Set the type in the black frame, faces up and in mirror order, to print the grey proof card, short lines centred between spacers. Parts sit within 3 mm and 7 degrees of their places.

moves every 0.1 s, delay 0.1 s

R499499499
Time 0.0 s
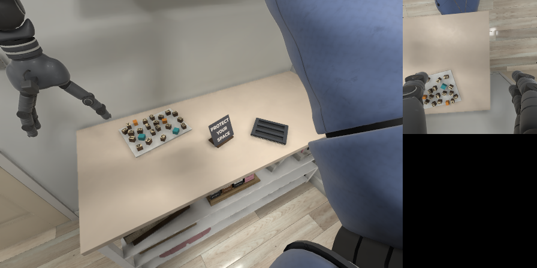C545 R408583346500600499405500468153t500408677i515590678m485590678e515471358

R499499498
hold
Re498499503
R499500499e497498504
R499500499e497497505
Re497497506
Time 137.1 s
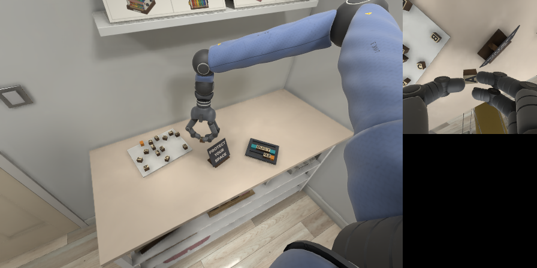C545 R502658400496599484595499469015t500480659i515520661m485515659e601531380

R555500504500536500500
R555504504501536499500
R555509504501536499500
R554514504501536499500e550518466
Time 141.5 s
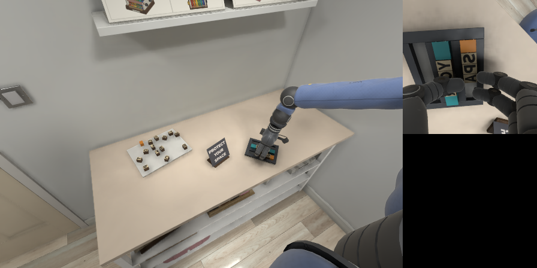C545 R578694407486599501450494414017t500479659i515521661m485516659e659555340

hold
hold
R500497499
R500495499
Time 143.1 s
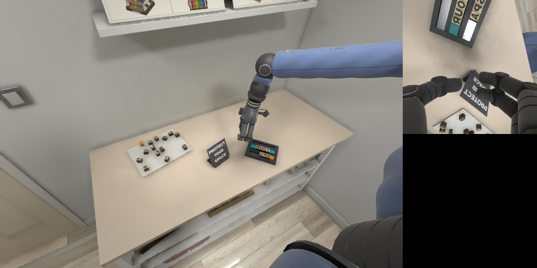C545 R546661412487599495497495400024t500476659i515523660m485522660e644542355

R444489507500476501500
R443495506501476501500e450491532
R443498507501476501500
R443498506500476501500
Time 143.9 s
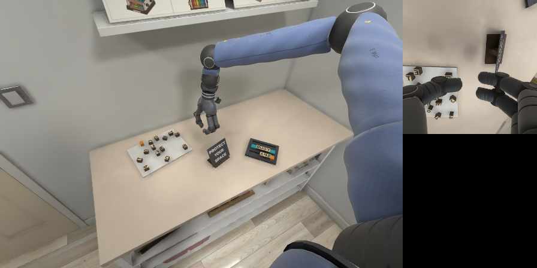C545 R499660418491599486563495423024t500476659i515523660m485522660e600535381

R443523506500476501500
R443526506500476501500
R443525507501476501500
R444522507501476501500
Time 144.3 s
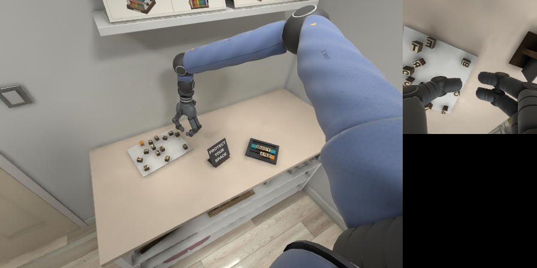C545 R475670422495598483587495450024t500476659i515523660m485522660e571538388

R444519506500476501500e424509502
R443516506500476501500
R443515506501476501500
R444514506501476501500e425522489
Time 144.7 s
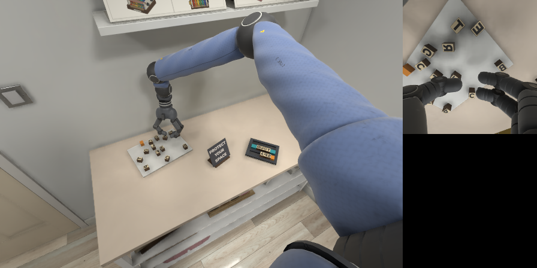C545 R452679425501598481599496484024t500476659i515523660m485522660e539542389

R448513506501477501500e429527485
R455513505501480500500
R465512504501485500500
R475512502501490500500
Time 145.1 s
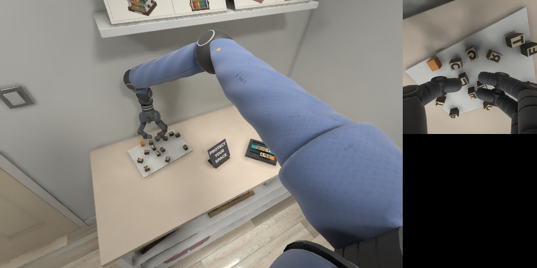C545 R431686428506598481599497516024t500476659i515523660m485522660e510551384

R485508501501494500500
R493506500501496500500
R497504499
hold
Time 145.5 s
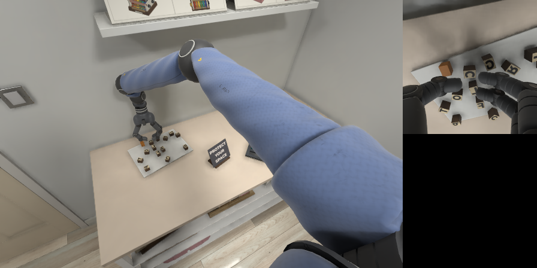C545 R426690429508598482597497525024t500476659i515523660m485522660e497555379

hold
hold
R500502497500500499500
R500505497501500498500
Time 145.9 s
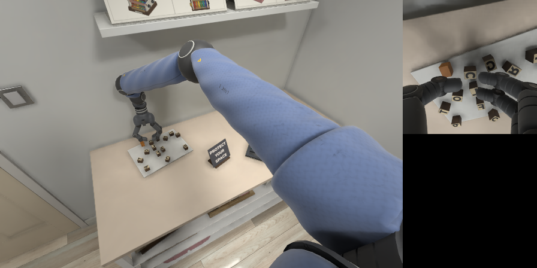C545 R426690429508598483597497525024t500476659i515523660m485522660e497556379

R499508497501500498500
R499506498501501498500
R500505498
R501503498
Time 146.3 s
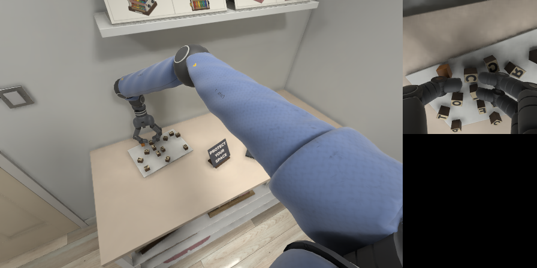C545 R425694428510598483597494524024t500476659i515523660m485522660e494558378

hold
R500500498
hold
hold
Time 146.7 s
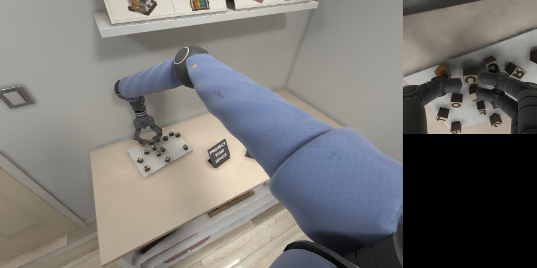C545 R425695428510598483597494524024t500476659i515523660m485522660e494559378

hold
Rt500505500i500496500m500496500
Ri500495500m500495500
Rt500505500i500495500m500495500
Rt500503500i500495500m500496500
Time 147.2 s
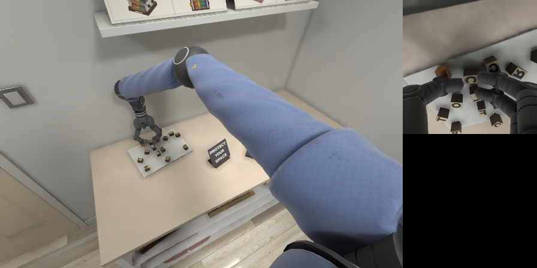C545 R426695428510598483597494524018t500479659i515520660m485519660e494559377

Rt500500499i500499499m500500499
Rt500502498i500497498m500500499
R500499499m500500499
R500497499t500504498i500496498m500498499
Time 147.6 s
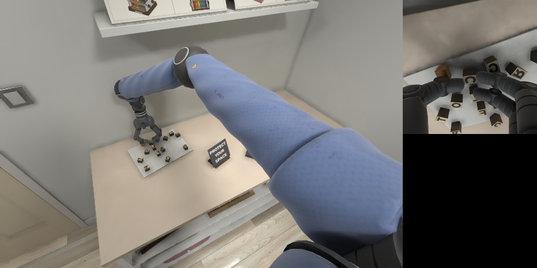C545 R425695428510598483597494524016t500480659i515519660m485516659e494559378

R500494498
R500490498m500498500
R500486498i500495498
R500482499
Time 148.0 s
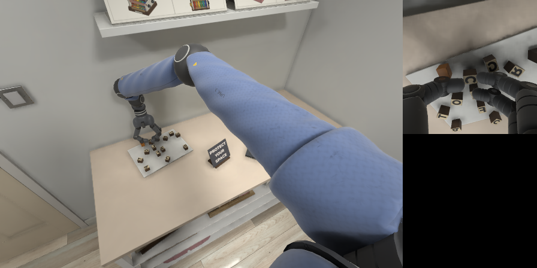C545 R426692428510598483597494524015t500480658i515520660m485515659e494558378

R501480499
R506479498500502500500
R512480497500505500500
R524483496500511500500
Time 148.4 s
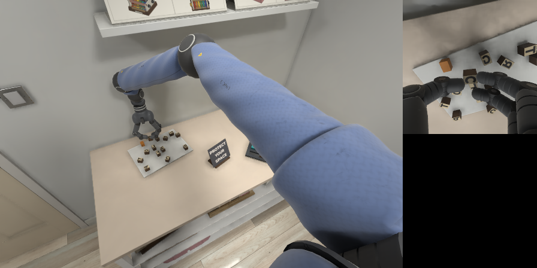C545 R427684428510598484597494522015t500480658i515520660m485514659e498552379

R535488494500516500500
R545490494500520500500
R550491493499522501500
R553491492499524501500
